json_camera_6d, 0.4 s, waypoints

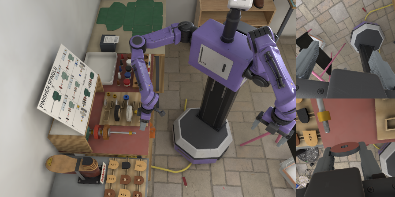R -30 148 1385, -18 72 67, 6 -67 74, 47. L 451 135 929, 4 58 82, -73 -55 42, 94. Camera 1347, -4 -57 -82
{"right": {"position": [-0.030, 0.148, 1.385], "rotation": [-0.981, -0.175, -0.078, 0.062, -0.674, 0.736], "gripper": 0.047}, "left": {"position": [0.451, 0.135, 0.929], "rotation": [-0.686, 0.609, -0.398, -0.727, -0.546, 0.416], "gripper": 0.094}}

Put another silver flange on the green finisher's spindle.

{"right": {"position": [-0.028, 0.196, 1.386], "rotation": [-0.981, -0.177, -0.074, 0.061, -0.654, 0.754], "gripper": 0.036}, "left": {"position": [0.450, 0.135, 0.929], "rotation": [-0.686, 0.610, -0.397, -0.727, -0.547, 0.416], "gripper": 0.094}}
